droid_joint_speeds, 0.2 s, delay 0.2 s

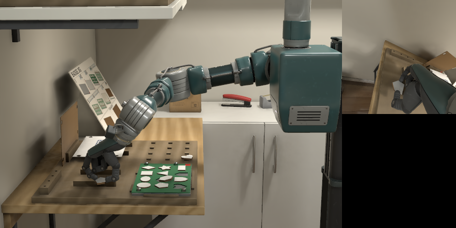R joints 80 1 -91 80 44 -94 102, 583 129 46, 0 1 -100, 92 -40 0, 15, tips 17 26 107, 17 66 108, 7 45 63, -10 43 56, -22 41 51. Torso joints 712. Base. Camera 332 1579 571, 4 -97 -23, -100 -4 -1

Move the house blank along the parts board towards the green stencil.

[-0.04, -0.02, -0.10, -0.05, -0.01, 0.09, 0.08, 1.00, 0.000, 0.000, 0.000, 0.000, 0.000, 0.000, 0.000, 0.000, 0.000, 0.000, 0.000, 0.000, 0.000, 0.000, 0.000, 0.001, 0.000, 0.000, 0.00]
